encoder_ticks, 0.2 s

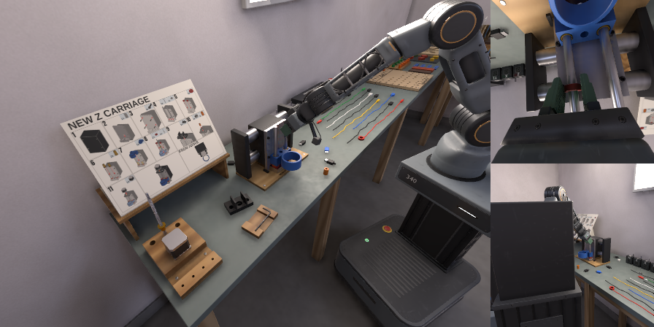R joints 37 28 103 -61 24 85, 465 -391 182, 22 -62 -76, 94 34 0, 28. Torso joints 479. Base. Camera 921 276 637, -29 -74 -61, -90 42 -8
2470,2371,3224,1354,2323,3012,28,479,0,0,2048

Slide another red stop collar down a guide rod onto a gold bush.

2469,2404,3235,1252,2304,3125,26,479,0,0,2048
